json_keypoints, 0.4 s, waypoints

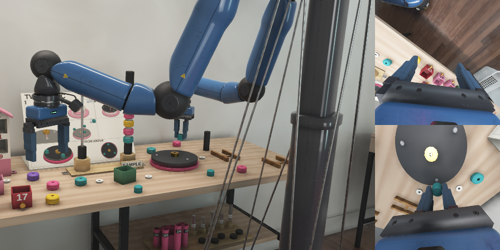R 488 -281 866, 0 0 -100, 97 25 0, 25. L 449 454 960, 0 0 -100, 0 100 0, 94. Base. Camera -376 1167 1273, 49 -85 -21, -86 -51 6
{"right": {"points": [487.9, -280.7, 986.3, 466.4, -286.7, 866.2, 510.4, -275.5, 866.4]}, "left": {"points": [449.0, 453.8, 1079.5, 448.9, 510.8, 959.5, 448.9, 396.8, 959.5]}, "base": [0.0, 0.0, 0.000]}

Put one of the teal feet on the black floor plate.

{"right": {"points": [487.5, -278.6, 983.3, 468.3, -283.8, 863.3, 506.9, -273.7, 863.3]}, "left": {"points": [449.1, 453.6, 1079.5, 449.1, 510.6, 959.5, 449.1, 396.6, 959.5]}, "base": [0.0, -0.1, 0.000]}
